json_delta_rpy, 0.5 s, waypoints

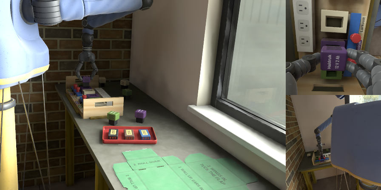R 596 -158 997, -2 2 -100, -67 74 3, 48, tips 0 -35 176, 15 35 178, -15 35 178. Base. Camera -1278 -1197 1518, 91 31 -28, 33 -94 6

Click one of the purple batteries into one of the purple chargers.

{"arm": {"position": {"x": 1.2, "y": -0.8, "z": -20.0}, "rotation": {"roll": -0.4, "pitch": 0.1, "yaw": 0.0}, "grip": 0.21, "thumb": {"thumb_x": 0.0, "thumb_y": 27.9, "thumb_z": -9.3}, "index": {"index_x": 0.0, "index_y": -23.9, "index_z": -7.0}, "middle": {"middle_x": 0.0, "middle_y": -22.8, "middle_z": -6.0}}, "base": {"forward": 0.3, "left": 0.3, "turn_left": 0.0}}
